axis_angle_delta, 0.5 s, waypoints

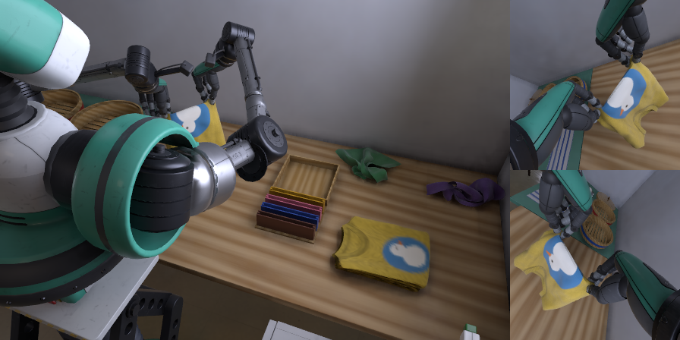R 556 -3 1114, 0 -1 -100, 12 99 -1, 1, tips 16 37 124, 22 53 126, 7 53 128, -13 47 122, -28 49 110. L 440 72 1115, -1 0 -100, -88 -47 1, 0, tips 16 -49 121, 24 -59 127, 4 -41 122, -13 -47 121, -27 -49 109. Base. Camera -298 -504 1680, 70 30 -65, 37 -93 -3

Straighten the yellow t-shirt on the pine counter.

right position: 0.0 0.0 -0.1; rotation: 0.30 0.95 -0.03 0.4; gripper: 0.0; thumb: 0.3 3.6 -1.7; index: -0.3 -2.2 -1.1; middle: -0.2 -1.5 -0.9; little: 0.0 0.0 0.0
left position: 0.0 0.0 -0.1; rotation: 0.27 -0.92 -0.28 0.1; thumb: 0.4 -2.4 -1.4; index: -0.4 2.4 -1.0; middle: 0.1 0.1 -0.2; ring: 0.0 0.0 0.0; little: -0.1 0.0 0.0
base: 0.0 0.0 0.0
